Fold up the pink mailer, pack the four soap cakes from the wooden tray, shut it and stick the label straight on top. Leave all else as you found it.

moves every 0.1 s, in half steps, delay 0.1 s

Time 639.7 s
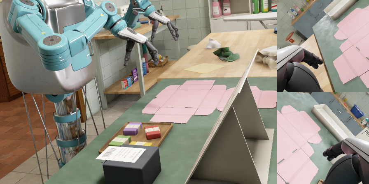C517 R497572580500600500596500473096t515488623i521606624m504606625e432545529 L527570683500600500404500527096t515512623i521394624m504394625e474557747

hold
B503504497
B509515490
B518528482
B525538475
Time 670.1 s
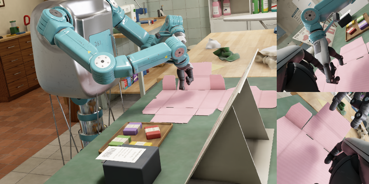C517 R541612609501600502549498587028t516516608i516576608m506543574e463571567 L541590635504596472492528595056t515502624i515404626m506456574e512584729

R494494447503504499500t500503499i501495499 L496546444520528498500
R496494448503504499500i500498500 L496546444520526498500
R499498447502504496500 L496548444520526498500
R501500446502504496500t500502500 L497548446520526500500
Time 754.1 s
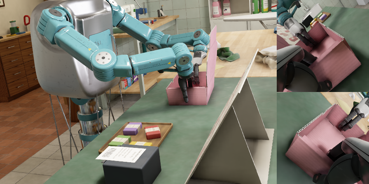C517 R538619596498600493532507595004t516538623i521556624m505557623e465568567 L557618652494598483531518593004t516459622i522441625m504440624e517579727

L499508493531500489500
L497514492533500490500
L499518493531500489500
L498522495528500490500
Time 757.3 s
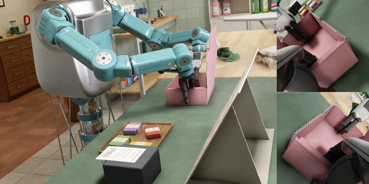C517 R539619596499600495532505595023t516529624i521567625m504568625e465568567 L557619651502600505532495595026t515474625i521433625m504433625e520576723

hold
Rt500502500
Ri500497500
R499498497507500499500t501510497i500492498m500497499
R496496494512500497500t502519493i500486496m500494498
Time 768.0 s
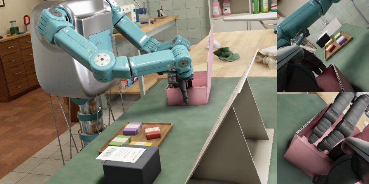C517 R538619596500600498532502595007t515536624i521558625m504559624e464569567 L528608609491592462523539589059t515489625i521416625m504414625e510586710

L501522503506500501500m500506500
Lm500507500
Li500502500m500508500
Li500503500
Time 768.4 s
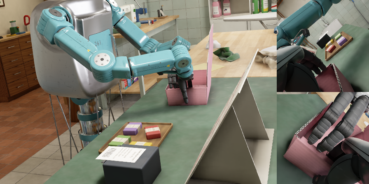C517 R538619596500600498532502595007t515536624i521558625m504559624e464569567 L528608609491592461523540589060t515489625i521416625m504413625e510586710

Rm500499500 L501522503m500509500
L500526504
L500530504m500509501
Rt501503500 L500532504m500510501
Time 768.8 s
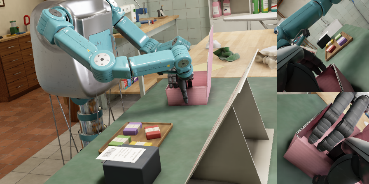C517 R538619596500600498532502595007t515536624i521558625m504559624e464569567 L528608609491591461523541588058t515489625i521417625m504414625e510586710

L502534505
Li499502501m500511500
Rt501503499 Lm500512500
Rm500500501 L501534503
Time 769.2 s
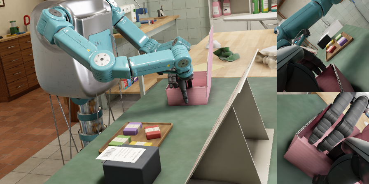C517 R538619596500600498532502595007t515536625i521558625m504559624e464569567 L528608609491591459523542588059t515489625i521416625m504414625e509586711

Li500503500m500513500
Ri500500499 Lm500514500
Rm500501500 Lm501515499
hold
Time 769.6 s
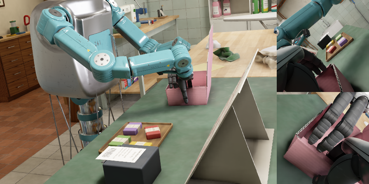C517 R538619596500600498532502595007t515536624i521557625m504559625e464569567 L528608609490591459523542588059t515489625i521417626m504414625e509587711

Ri500499500
Lm500514499
Rt501506498i500496499m500499499 Lm500515499
Rt501508498i500495499m500498499
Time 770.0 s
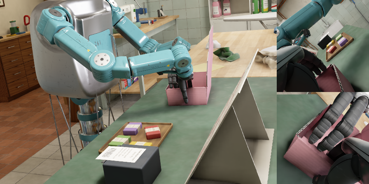C517 R538619596500600498532502595008t515536624i521558625m504560625e464569567 L528608609490591459523542588057t515489625i521418625m504415625e509587711

R503502499499500502500t501508497
R503504499497500503500 Lm500515499
R503504499493500501500t501508498m500498500 Li499500500
R502504501493500501500 Lm500515499
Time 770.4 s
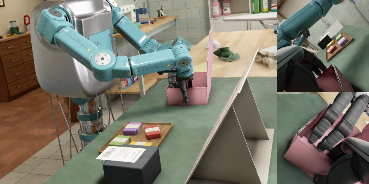C517 R538619596499600497532504595006t515537624i521557625m504559624e465569567 L528608609490591459523542588057t515489625i521418625m504416625e509587711

R503506499495500502500
Li500499500m501516499
hold
hold
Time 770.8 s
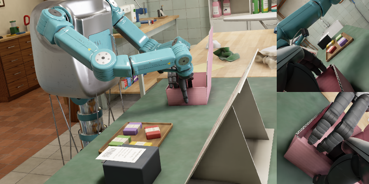C517 R538619596498600493532507595006t515537624i521557625m504558625e465568567 L528608609491591459524542588057t515489625i521419625m504416625e509587711

hold
Rt501504499i500498499m500499500 Li500498500
Rt500499500i500499500m500499500
Ri500501500m500501500
Rt500498500i500502500m500502500
Rt500498500i500503500m500503500 Li500499501
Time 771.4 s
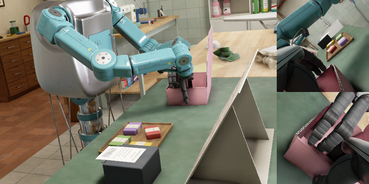C517 R538619596498600493532507595008t515535624i522558625m504559625e465568567 L528608609491591459523542588057t515489625i521417625m504417625e509587711

Rt500497500i500503500m500503500
Rt500491500i500509500m500508500
R503502499t500486500i500513500m500513500
Rt501483500i500517500m500517500 Lm500515500
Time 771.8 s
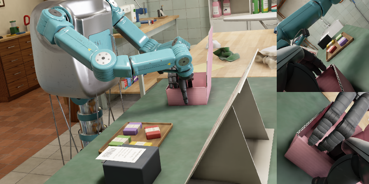C517 R538620596498600493532507595020t515530624i522564625m504565625e465569568 L528608609491591459523542588058t515489625i521416626m504417625e509587711

Rt501484500i500516500m500515500 Li500501499
Rm500510500
Rt500494500
hold
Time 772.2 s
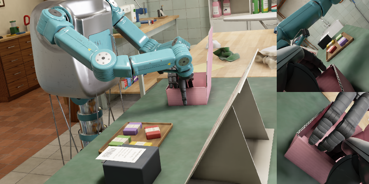C517 R538620596498600493532507595054t515513624i522581625m504582625e465569568 L528608609491591459523542588057t515489625i521417625m504417625e509587711

hold
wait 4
R503482497502498501500 Lm499515500
R508446497503496499500
R512418497503494499500
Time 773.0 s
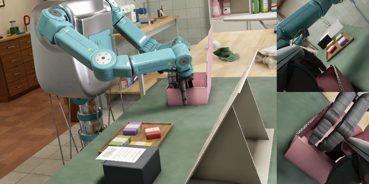C517 R538618596498600494531507595056t515511624i522582625m504583625e465568567 L528608609491591459523542588057t515489625i521417625m504417625e509587711

R512410497504494500500 L502536505m500514500
R512424488511506505500
R508446471520528513500
R505470459527546518500
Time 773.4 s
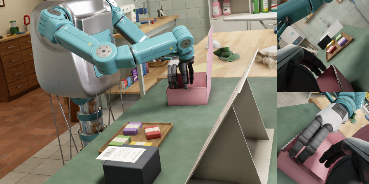C517 R540601595498600498530503595056t515511624i522582625m504583625e468561565 L528608609491591459524542588057t515489625i521417625m504417625e509587711

R503484453530556522500e475502472
R501494452532558522500e471506472
R502496451532558522500e467512475
R499496452532558522500e465516476 Lm501514500
